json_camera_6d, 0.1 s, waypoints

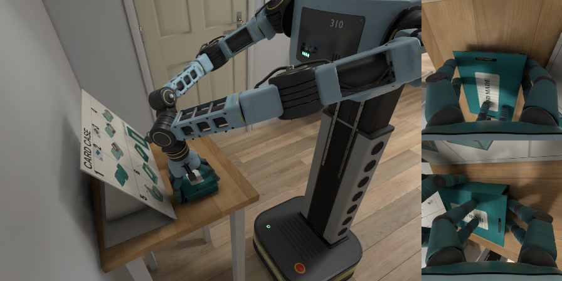R -94 80 804, 26 95 16, -31 -8 95, 47, tips 19 -31 131, 19 32 131, -19 32 131, -19 -32 131. L -46 131 736, 28 71 64, -87 47 -14, 111, tips 18 63 132, 19 -64 132, -19 -64 132, -19 63 132. Base. Camera 572, -8 -80 -60
{"right": {"position": [-0.094, 0.080, 0.804], "rotation": [-0.914, 0.299, -0.276, -0.311, -0.076, 0.947], "gripper": 0.047, "thumb": [0.019, -0.031, 0.131], "index": [0.019, 0.032, 0.131], "middle": [-0.019, 0.032, 0.131], "ring": [-0.019, -0.032, 0.131]}, "left": {"position": [-0.046, 0.131, 0.736], "rotation": [0.399, 0.524, -0.753, -0.874, 0.466, -0.139], "gripper": 0.111, "thumb": [0.018, 0.063, 0.132], "index": [0.019, -0.064, 0.132], "middle": [-0.019, -0.064, 0.132], "ring": [-0.019, 0.063, 0.132]}, "base": [0.000, 0.000, 0.000]}

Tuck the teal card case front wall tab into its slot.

{"right": {"position": [-0.094, 0.080, 0.803], "rotation": [-0.914, 0.300, -0.275, -0.309, -0.074, 0.948], "gripper": 0.048, "thumb": [0.019, -0.032, 0.131], "index": [0.019, 0.031, 0.131], "middle": [-0.019, 0.032, 0.131], "ring": [-0.019, -0.032, 0.131]}, "left": {"position": [-0.045, 0.132, 0.737], "rotation": [0.398, 0.523, -0.754, -0.876, 0.461, -0.143], "gripper": 0.091, "thumb": [0.018, 0.056, 0.133], "index": [0.019, -0.053, 0.135], "middle": [-0.019, -0.054, 0.135], "ring": [-0.019, 0.053, 0.134]}, "base": [0.000, 0.000, 0.000]}
